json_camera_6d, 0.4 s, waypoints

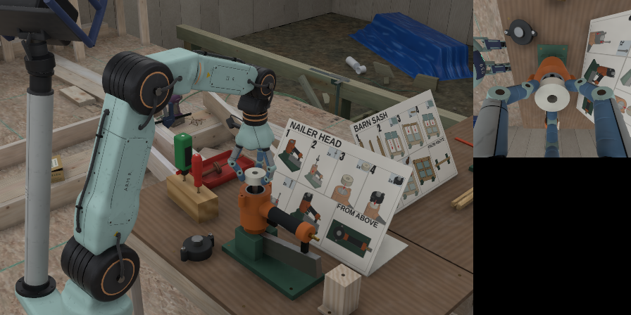R 46 44 1437, 1 88 48, 98 -11 18, 48, tips 0 -31 146, 27 16 146, -29 17 146. Base. Camera 971, -1 -88 -48
{"arm": {"position": [0.046, 0.044, 1.437], "rotation": [-0.214, -0.464, 0.860, 0.977, -0.110, 0.183], "gripper": 0.048, "thumb": [0.000, -0.031, 0.146], "index": [0.027, 0.016, 0.146], "middle": [-0.029, 0.017, 0.146]}, "base": [0.000, 0.000, 0.000]}

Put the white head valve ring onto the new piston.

{"arm": {"position": [0.045, 0.048, 1.439], "rotation": [-0.215, -0.465, 0.859, 0.977, -0.112, 0.184], "gripper": 0.033, "thumb": [0.000, -0.019, 0.142], "index": [0.011, 0.006, 0.140], "middle": [-0.013, 0.008, 0.140]}, "base": [0.000, 0.000, 0.000]}
